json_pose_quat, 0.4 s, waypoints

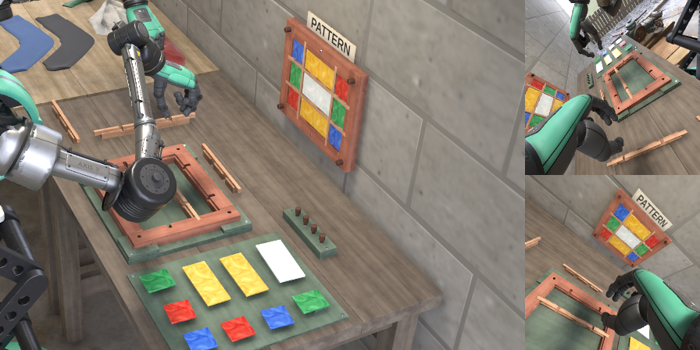R 474 -4 228, 2 -1 -100, 100 -1 2, 26, tips 15 26 124, 24 67 125, 7 67 125, -10 41 66, -21 39 59. L 508 284 192, 0 -1 -100, -4 100 -1, 29, tips 15 -26 124, 23 -70 125, 6 -70 125, -10 -40 65, -21 -39 59. Base. Camera -173 -1449 1159, 43 71 -57, 88 -48 7
{"right": {"position": [0.474, -0.004, 0.228], "rotation": [0.010, 0.711, 0.703, 0.002], "gripper": 0.026, "thumb": [0.015, 0.026, 0.124], "index": [0.024, 0.067, 0.125], "middle": [0.007, 0.067, 0.125], "ring": [-0.010, 0.041, 0.066], "little": [-0.021, 0.039, 0.059]}, "left": {"position": [0.508, 0.284, 0.192], "rotation": [0.002, 0.020, -1.000, 0.005], "gripper": 0.029, "thumb": [0.015, -0.026, 0.124], "index": [0.023, -0.070, 0.125], "middle": [0.006, -0.070, 0.125], "ring": [-0.010, -0.040, 0.065], "little": [-0.021, -0.039, 0.059]}, "base": [0.000, 0.000, 0.000]}

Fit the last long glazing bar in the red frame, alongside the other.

{"right": {"position": [0.473, -0.004, 0.229], "gripper": 0.025, "thumb": [0.016, 0.026, 0.124], "index": [0.024, 0.066, 0.125]}, "left": {"position": [0.525, 0.298, 0.042], "rotation": [-0.002, -0.017, -1.000, 0.003], "gripper": 0.033, "thumb": [0.015, -0.023, 0.125], "index": [0.023, -0.071, 0.126], "middle": [0.006, -0.071, 0.126], "ring": [-0.010, -0.041, 0.066], "little": [-0.022, -0.039, 0.060]}}
